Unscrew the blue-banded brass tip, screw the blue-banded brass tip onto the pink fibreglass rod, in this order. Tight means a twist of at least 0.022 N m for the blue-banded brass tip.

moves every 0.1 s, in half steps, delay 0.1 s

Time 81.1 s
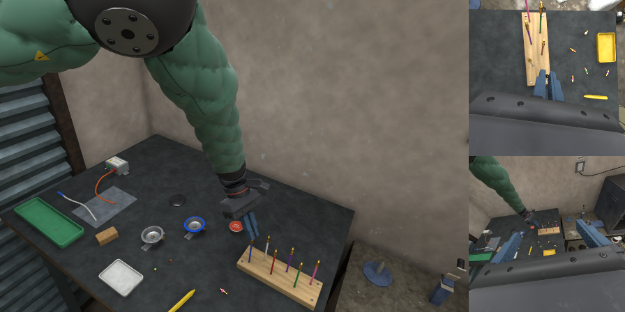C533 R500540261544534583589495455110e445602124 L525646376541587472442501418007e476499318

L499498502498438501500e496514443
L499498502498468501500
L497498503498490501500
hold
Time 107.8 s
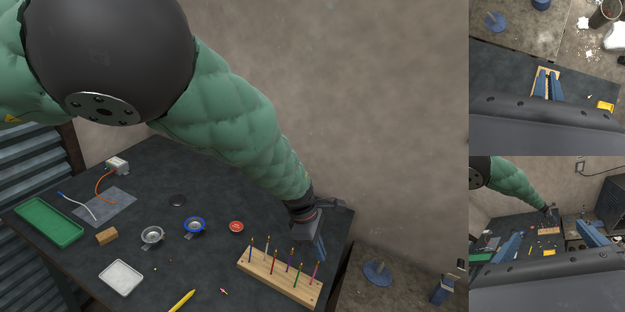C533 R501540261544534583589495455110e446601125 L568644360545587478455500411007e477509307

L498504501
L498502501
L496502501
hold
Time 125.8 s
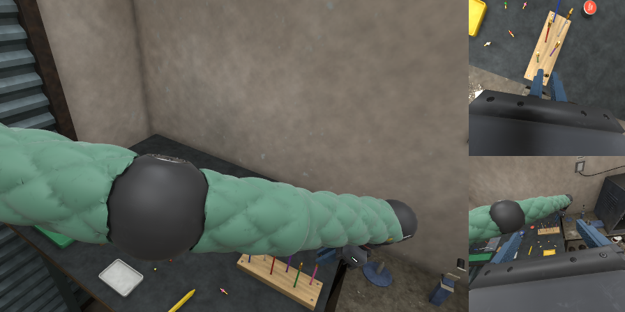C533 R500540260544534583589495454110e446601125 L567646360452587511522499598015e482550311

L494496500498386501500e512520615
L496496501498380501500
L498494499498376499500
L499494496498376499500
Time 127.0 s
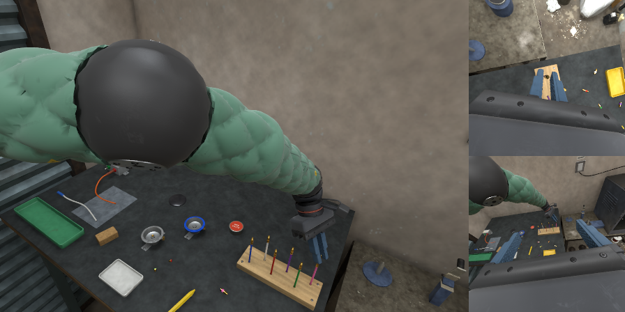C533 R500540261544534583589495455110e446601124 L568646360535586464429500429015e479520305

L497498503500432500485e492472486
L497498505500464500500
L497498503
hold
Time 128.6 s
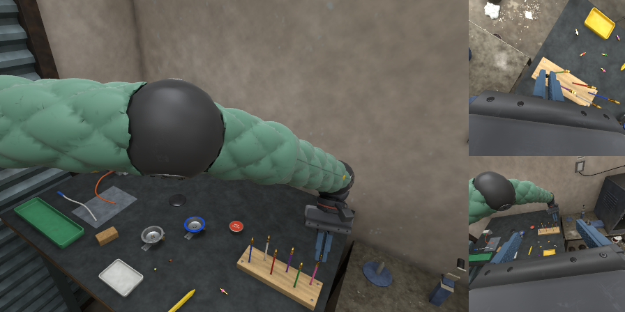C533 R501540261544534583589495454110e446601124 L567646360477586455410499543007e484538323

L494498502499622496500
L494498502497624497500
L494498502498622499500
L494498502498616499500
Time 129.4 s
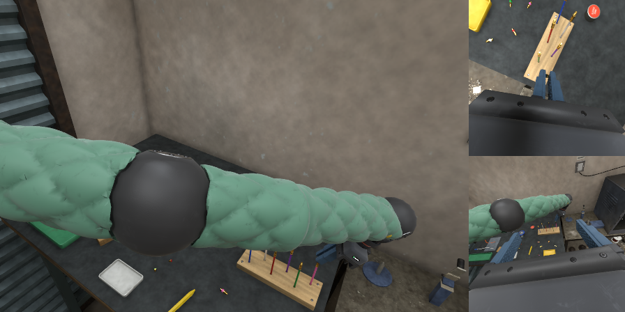C533 R500540261544534583589495455110e446601125 L566646361455587521540499592007e481549305

hold
hold
hold
L496496501
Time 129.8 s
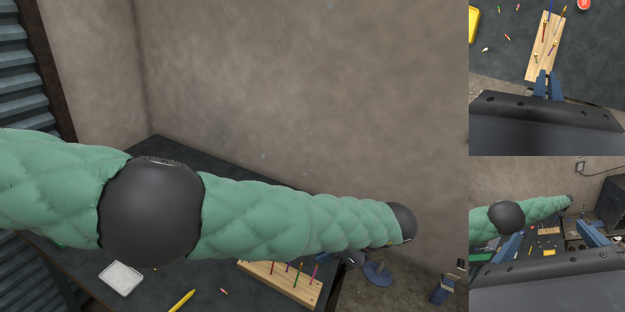C533 R501540261544534583589495454110e446601125 L566646361455587522545500589007e481549304

hold
hold
hold
L496496501500500500510
L496496501500500500508
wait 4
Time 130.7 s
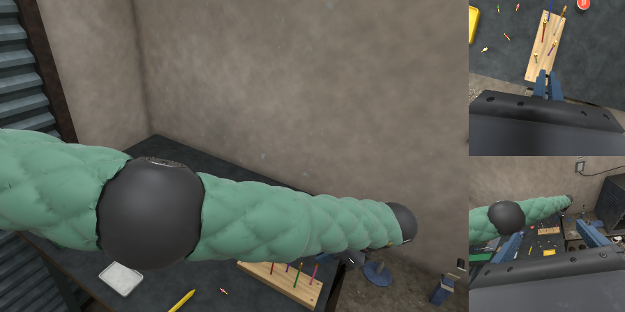C533 R501540261544534583589495455110e446601125 L566646361455587523545499589007e481549304

hold
hold
L496498501498496501500
L496500501498470501500
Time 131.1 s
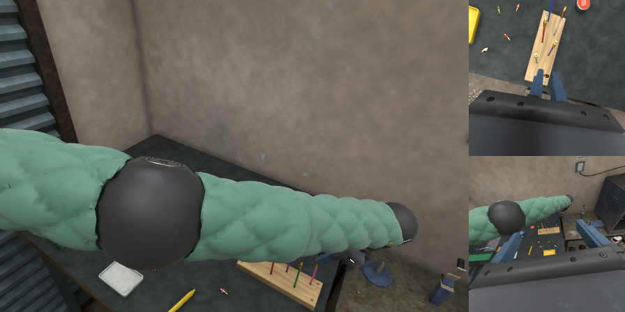C533 R500540261544534583589495454110e446601125 L566645361455587523545500589015e481549304

L496500501500438500500
L494500502499410498500
L494498500499390498500
L496494499498380501500
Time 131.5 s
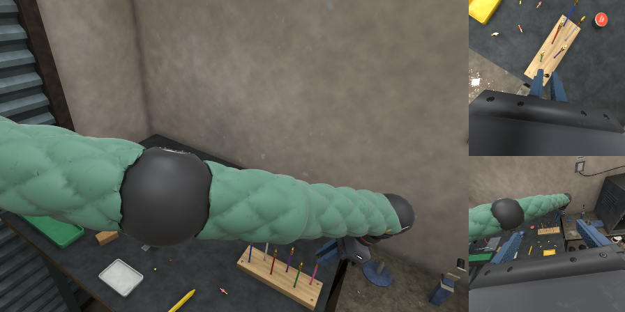C533 R501540261544534583589495454110e446601125 L566646361450587499497499600015e483550318

L499494496498378501500e507490575
L499494496498376499500
L501494496498374499500
L499496498498378501500
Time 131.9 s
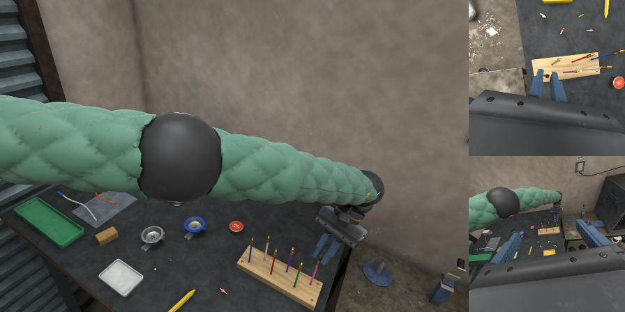C533 R500540261544534583589495455110e446602124 L567646360470587461421500561015e484540322

L502496499500376500500
L502496501500380500500
L501496504500378500500e489450455
L499498502500384500500
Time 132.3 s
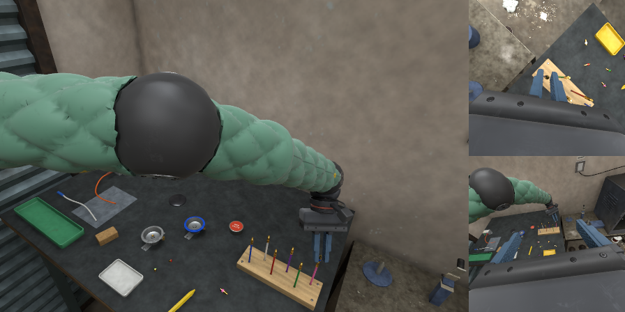C533 R500540261544534583589495455110e446602124 L567646360512587451403500476015e482526313

L499496504500390500500
L497498505500408500500e487478454
L499496502500428500485e491470482
L497498505500458500500
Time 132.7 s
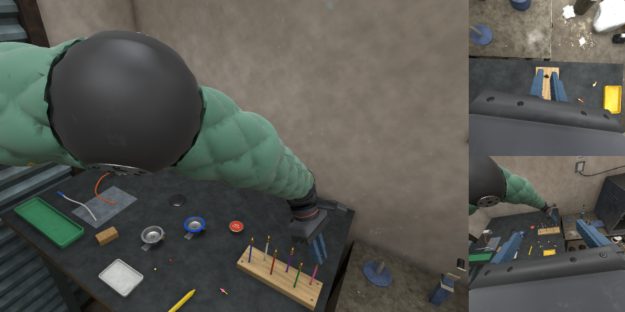C533 R500540260544534583589495455110e446602125 L568646360542586472445500417015e478516303

hold
hold
L498498501500506500500
L498498501500532500500
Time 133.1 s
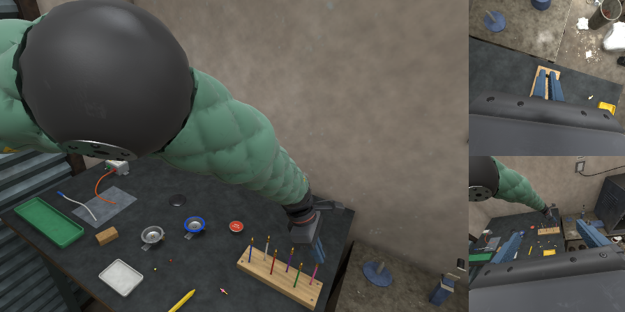C533 R500540261544534583589495454110e446602125 L568646360545586477455500411007e478514303

L498498499502564499500e517532553
L498498499502592499500
L496498499501610498500
L496498499499620498500
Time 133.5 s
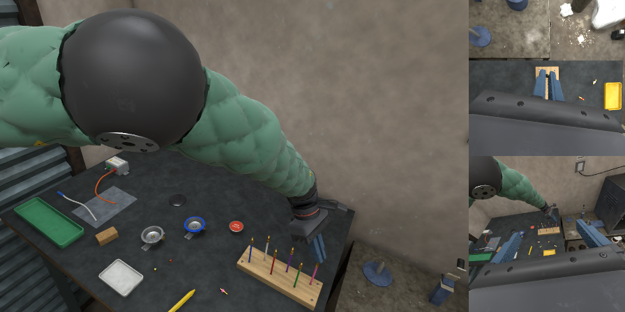C533 R501540261544534583589495454110e446601125 L567646360528587458418499443007e481520314

L496498501501622498500e519610553
L496500499501624496500
L496500499501622496500
L496500499499622496500
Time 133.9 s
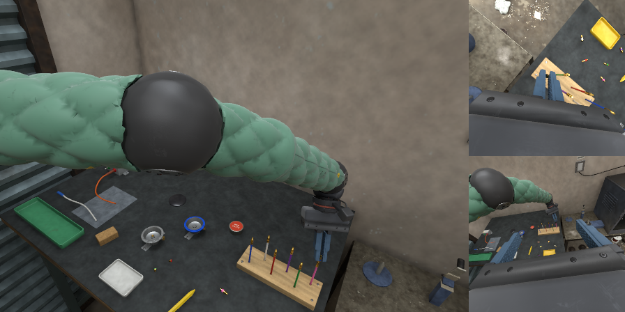C533 R501540261544534583589495454110e445601124 L567646360485586452404499528007e484537322

L494500502499624496500
L494500502497624497500
L494500502498622499500
L495500504498618499500
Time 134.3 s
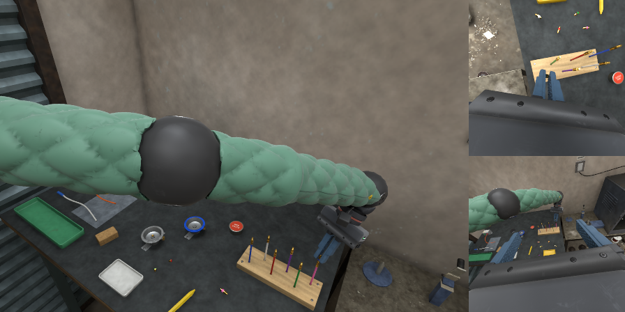C533 R500540261544534583589495454110e446601124 L566646360453586481461499592007e483550321

L497500503498610499500
L497500503498594499500e494522456
L497500503498572501510
L497500503498544501508
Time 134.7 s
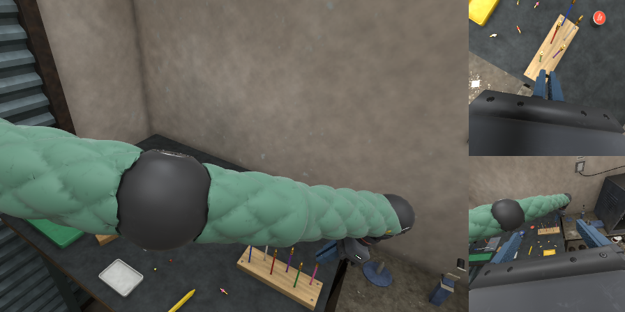C533 R500540260544534583589495455110e446602125 L566646361453587517533499594007e481550306

L497498503498518501500
hold
L496498501498498501500
L496496499500470500500
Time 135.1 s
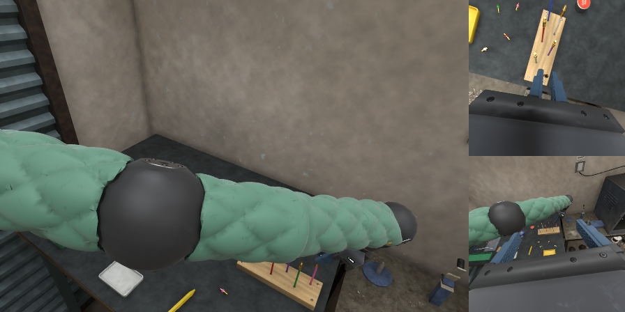C533 R501540261544534583589495455110e446601125 L567646361455587522545500589015e481550304

L493496498500438500500
L494496500500408500500
L496498499498390501500
L496496501498378501500e507506600
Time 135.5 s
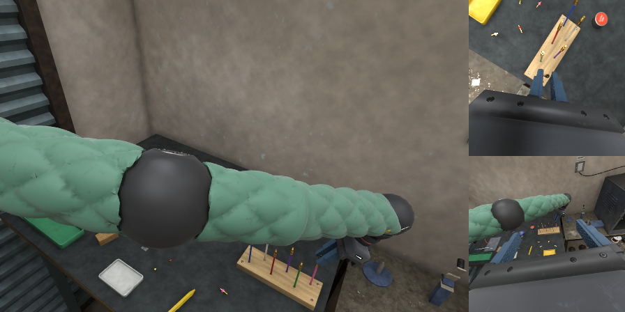C533 R500540260544534583589495454110e446601125 L566646360450587499497499600015e483551318

L498496499498378499500
L499492496499376498500
L501492496500376500500e502460514
L501494498498378501500e499454502
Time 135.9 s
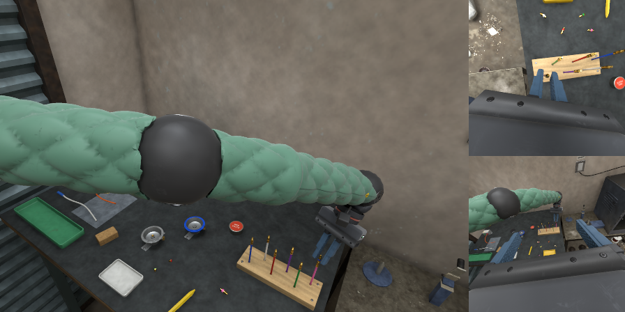C533 R501540261544534583589495455110e446601124 L567646360470587461421500561015e484540322

L500498500498376501500
L501498502500378500500
L501496504500380500500
L501496502500384500500e487458446
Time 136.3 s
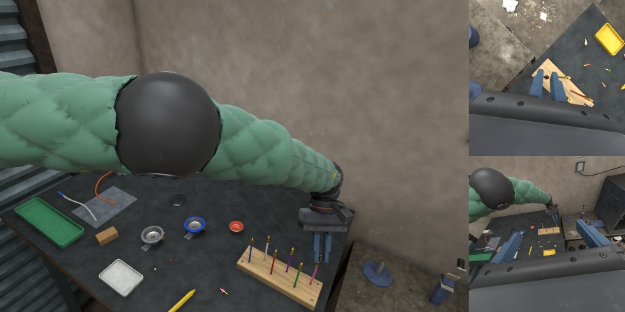C533 R500540261544534583589495455110e446602125 L568646359512587451403500476015e482526313

L499498504500390500500
L497496505500406500500e488472458
L497498503500428500485e491470484
L497496505500458500500
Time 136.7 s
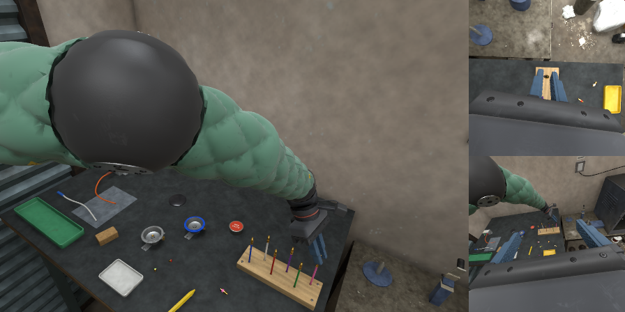C533 R500540260544534583589495455110e446601125 L568646360542586472444500417015e478515303

hold
hold
L496500501502506499500
L498500501502532499500
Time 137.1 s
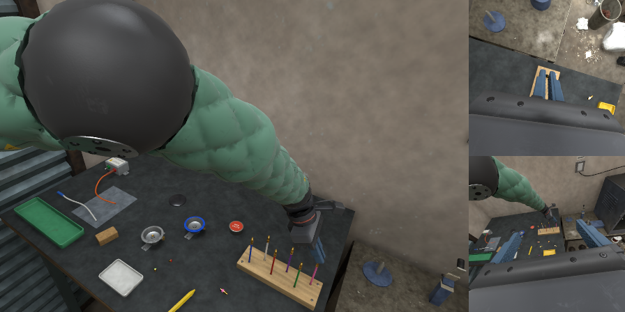C533 R501540261544534583589495454110e446602125 L568646360545586477455499411007e478514303

L498500499502564501500
L496500499500592500500
L496500499499612498500e523564581
L496500501501620498500e523586575
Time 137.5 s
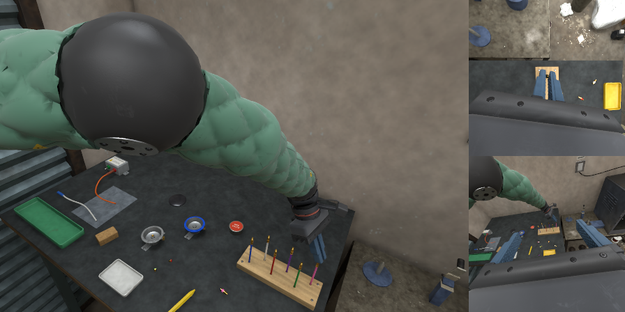C533 R501540261544534583589495454110e446601125 L568646360528586458418499442007e481520314

L494500502501626496500e517610551
L496500499501624496500
L496500501501624496500
L494500502499622496500
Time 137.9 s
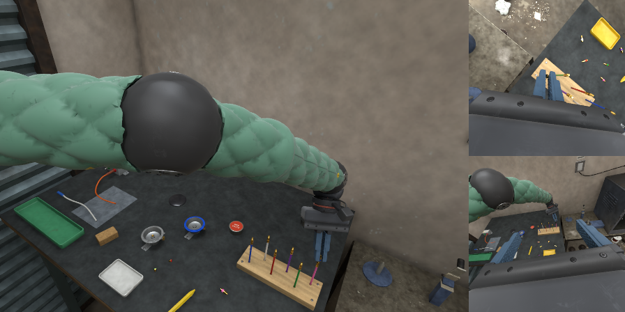C533 R501540261544534583589495454110e446601124 L567646360484586452404498528007e484538322

L495500504499624496500
L495500504499622496500
L495500504499622496500
L497500503498620499500
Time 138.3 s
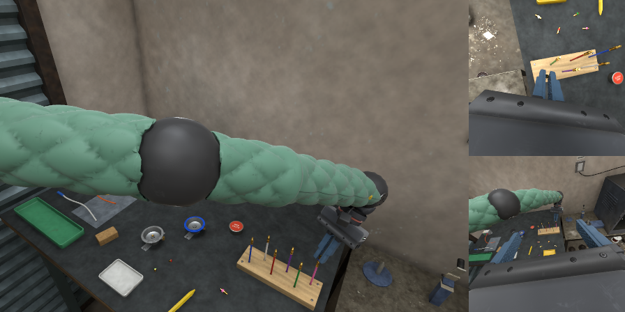C533 R500540261544534583589495454110e446601124 L566646360453586481461499592007e483549320

L497500503498612499500e495534462
L499500502498596499500
L499500502498574501500
L499500502499542502500
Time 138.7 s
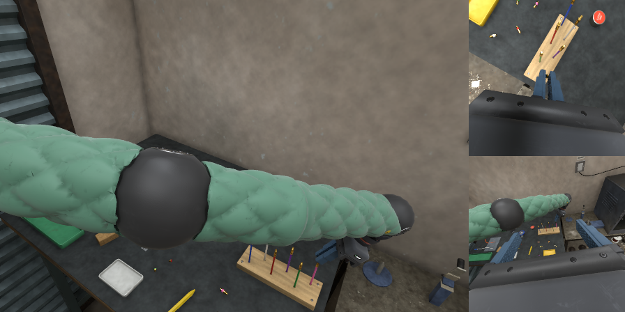C533 R500540261544534583589495455110e446602125 L566646361454587517533499594007e481550306

L499500502498518501500
hold
hold
L496498501500500500500
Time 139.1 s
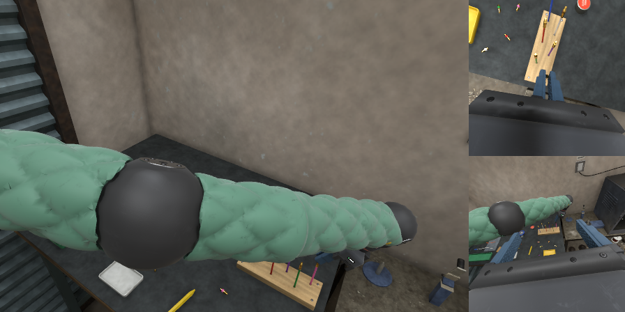C533 R500540261544534583589495454110e446602125 L566646361455587523545500589007e481550304

hold
hold
hold
L494496502500500500500
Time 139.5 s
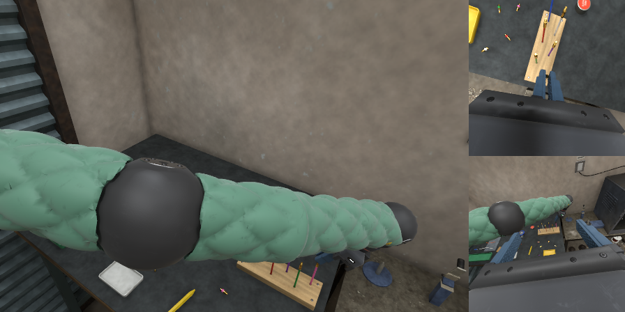C533 R501540261544534583589495454110e446602125 L566646361455586523544500590007e481549304

hold
hold
hold
hold
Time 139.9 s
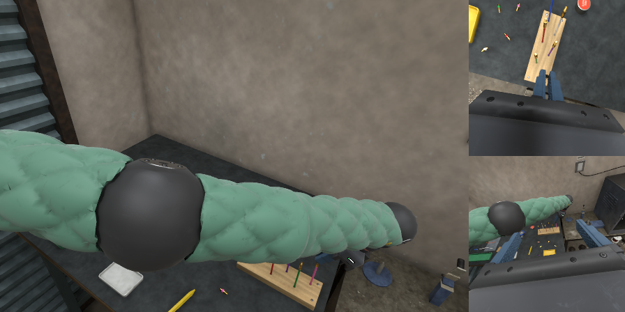C533 R501540261544534583589495454110e446601125 L566646361455587523544499590007e481549303

L496496501500500500510
L496496501500500500508
hold
hold
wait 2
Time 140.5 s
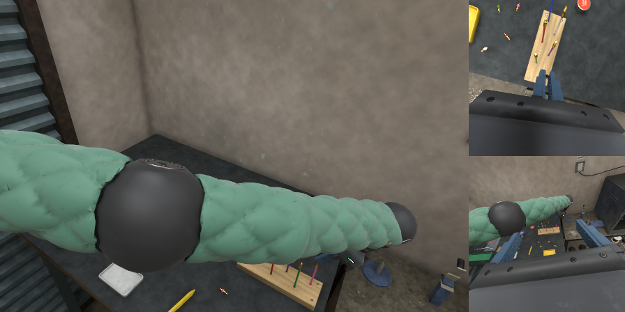C533 R501540261544534583589495455110e446601125 L566646361456587523544499590013e481549303

hold
L496498501
L496498501498484501500
L498500501498452501500
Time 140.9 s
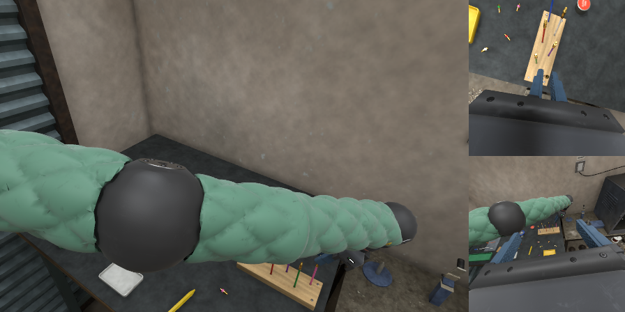C533 R500540261544534583589495455110e446601125 L566646360454587521541499591015e481549305

L496502501498420501500
L496502499498396499500
L496496499498382499500
L496492499498376501500
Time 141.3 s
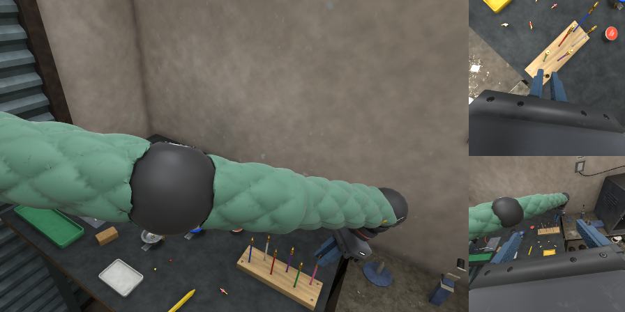C533 R501540261544534583589495454110e446601125 L567647361452587487473500596015e483550320

L496494495498376501500e503478549
L499494496500374500500
L501494498500376500500
L502496499498376501500e498450492
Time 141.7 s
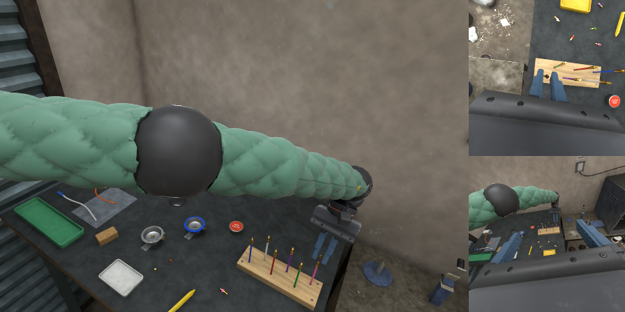C533 R500540261544534583589495455110e446602124 L567646360480587454408500539015e484539321

L502498499498378499500
L501496504500378500500
L499498502500382500500
L501496502500386500500
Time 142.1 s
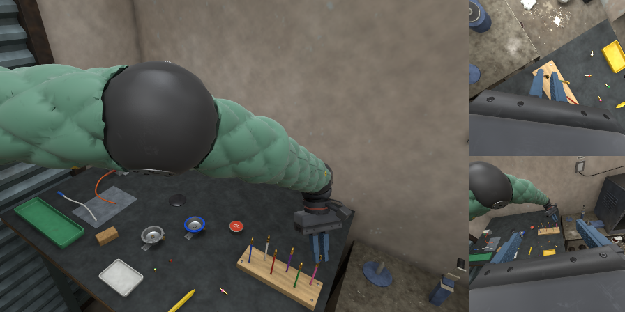C533 R500540261544534583589495455110e446602124 L568646360523586455411500454015e481524310

L499496502500400500500e487476447
L497496505500422500500e490466478
L497498505500446500485e494476493
L497498505501476502500
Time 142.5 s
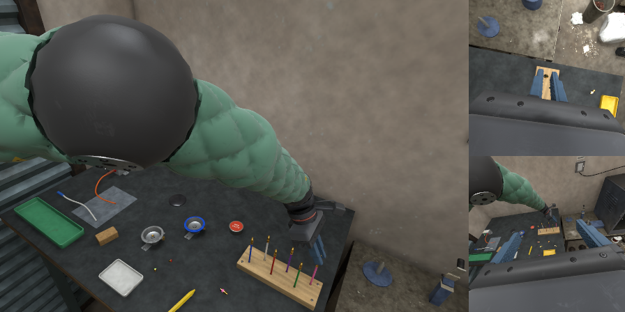C533 R500540260544534583589495455110e446602125 L568646360545586476453500412015e478515303

hold
hold
hold
hold
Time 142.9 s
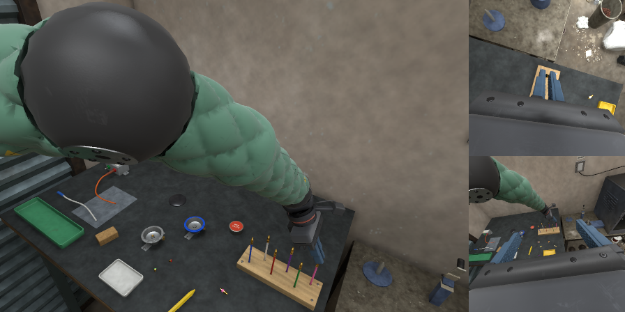C533 R501540261544534583589495454110e446602125 L568646360544587477455499411007e478515302

L498496501499518498500
L498496499499550498500e515528548
L498498499500582500500
L498498499499604498500
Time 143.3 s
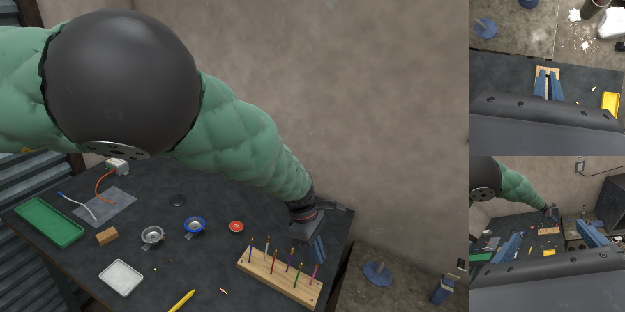C533 R501540261544534583589495455110e446602125 L567646360534587464429499430007e480517309

L496498499501616496500
L496498499501620496500
L496498499501624496500e517612553
L496498499499622496500
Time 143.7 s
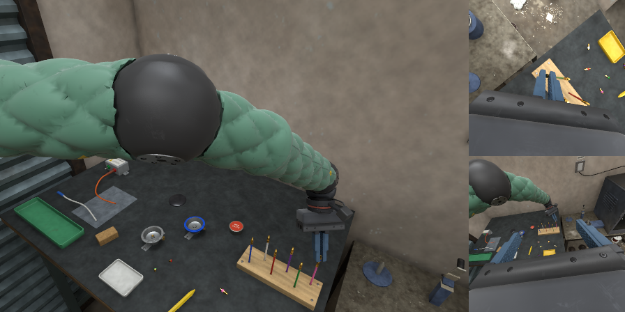C533 R501540261544534583589495454110e445601124 L567646360495586450400499509007e483531320

L496498499499622496500
L494498500499622496500
L494498502499622496500
L494498502499620498500
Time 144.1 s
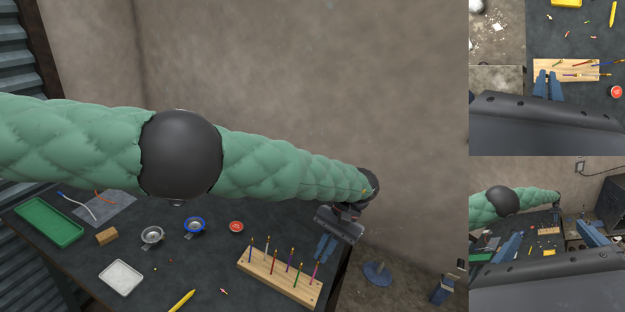C533 R501540261544534583589495454110e445601124 L567646360458587472444499583007e484546323

L494498502498620499500
L494498502498616499500
L497498503498602501500
L497498503498584501500e494520462
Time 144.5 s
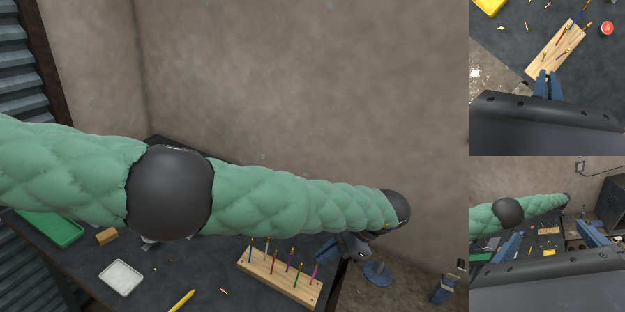C533 R500540261544534583589495455110e446601124 L566646361452587512521499598007e482551310

L497498503498556501510
L497498503498526501508
hold
hold
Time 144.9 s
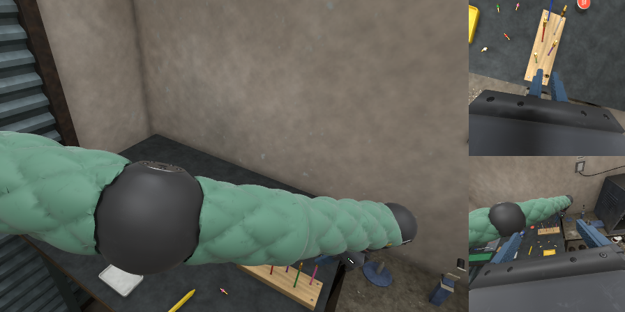C533 R500540261544534583589495455110e446601125 L567646361456587523545499589015e481550304

L494498500498482501500
L493496498500450500500
L494496500500418500500
L496498499498396501500
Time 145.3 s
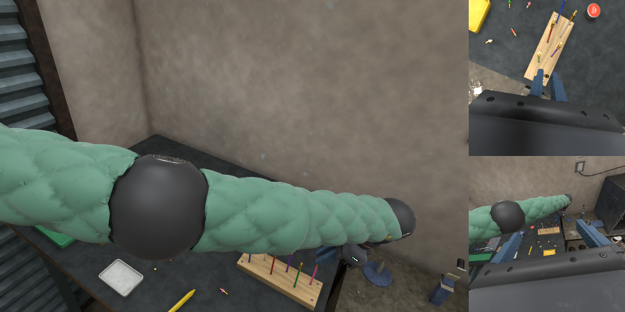C533 R500540260544534583589495454110e446601125 L566646360451587508515499599015e482551312

L496498501498382501500e508512610
L498496499498378501500
L499492496498376499500
L499492496499376498500
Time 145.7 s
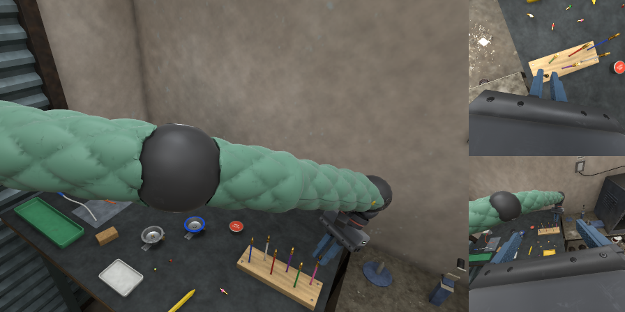C533 R501540261544534583589495455110e446602124 L567647360462587467434500575015e484545323

L499494496500378500500
L501496498498378501500e497452490
L502498501498378501500
L502496506500378500500
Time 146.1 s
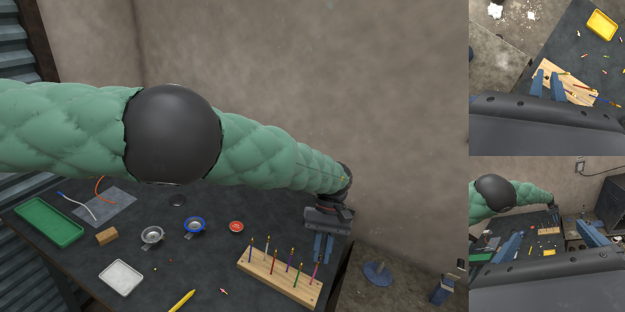C533 R500540261544534583589495455110e446601124 L567646359502586450400500496015e483531317

L499498504500382500500
L501496502500386500500
L499498502500398500500e485464452
L497498503500420500500e490466478
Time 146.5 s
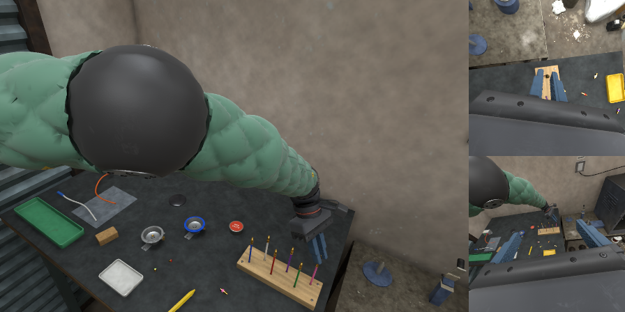C533 R500540261544534583589495455110e446602124 L568646360538586467435500424015e479520304

L497496505500448500485e494478493
L497498503501476502500
hold
L499496502
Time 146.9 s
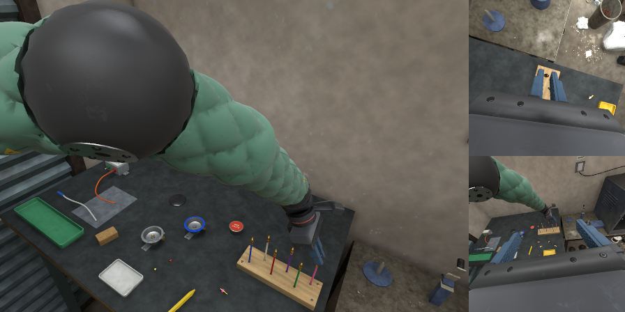C533 R501540261544534583589495455110e446602125 L568646360544587477455499411007e478515302

hold
hold
L498496501501518498500
L498496499501550498500
